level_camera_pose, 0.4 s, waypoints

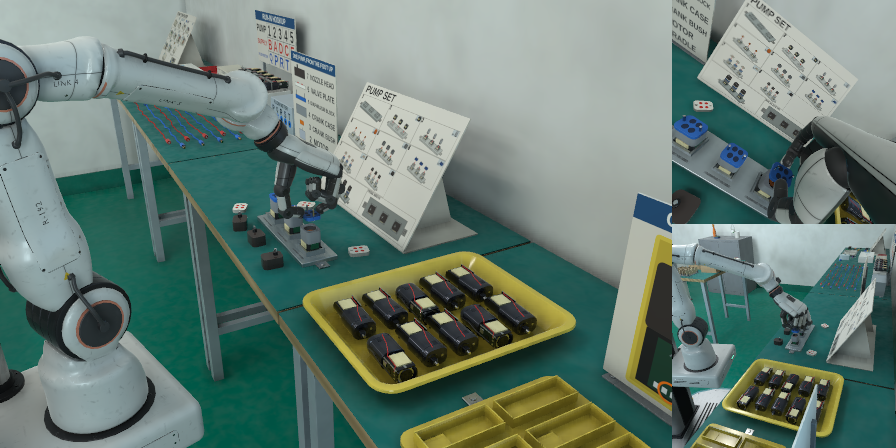R -61 499 1122, 0 100 1, 91 0 42, 13, tips 25 42 155, 25 89 157, 9 64 90, -14 61 80, -31 60 73. Base. Camera 585, -1 42 91, 100 2 0
R485625530500600501591500542013t500500500i500500500m500500500r500500500l500500500 B500500500

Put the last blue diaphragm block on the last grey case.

R484627531499600501591500542000t501511496i502489495r500500499l501500500
